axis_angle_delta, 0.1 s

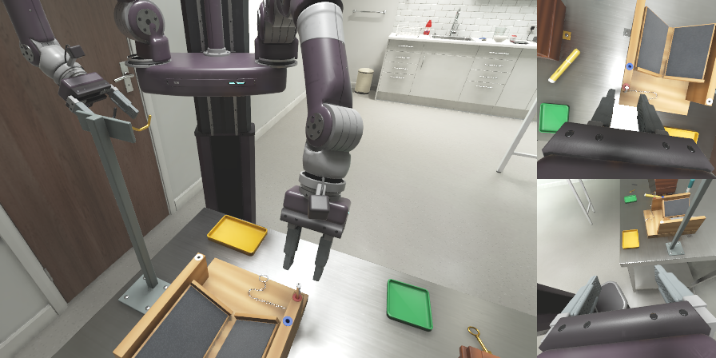R 286 -219 1118, 32 70 -64, 92 -39 3, 94. L 657 188 1008, 31 -16 -94, -47 -88 0, 40. Base. Camera 950 106 1377, -83 6 -56, 6 100 1

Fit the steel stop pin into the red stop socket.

right position: 0.0 0.0 0.0; rotation: -0.47 -0.88 -0.01 0.1
left position: -2.3 1.2 3.1; rotation: -0.06 0.97 -0.25 0.4
base: 0.0 0.0 0.0
